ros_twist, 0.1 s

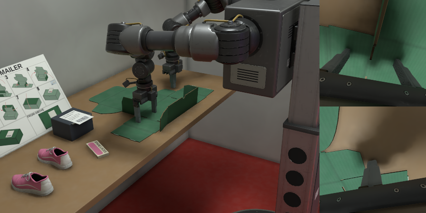R 592 -230 20, 1 0 -100, -1 -100 0, 0. L 517 96 15, 0 0 -100, -2 -100 0, 100. Base. Camera -397 1262 730, 53 -74 -42, -82 -57 -5

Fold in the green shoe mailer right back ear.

right_twist: {linear: {x: 0.000, y: 0.000, z: -0.005}, angular: {x: 0.00, y: 0.00, z: 0.00}}
right_gripper: {position: 0.000}
left_twist: {linear: {x: 0.000, y: 0.000, z: 0.000}, angular: {x: 0.00, y: 0.00, z: 0.00}}
left_gripper: {position: 0.100}
cmd_vel: {linear: {x: 0.000, y: 0.000}, angular: {z: 0.00}}
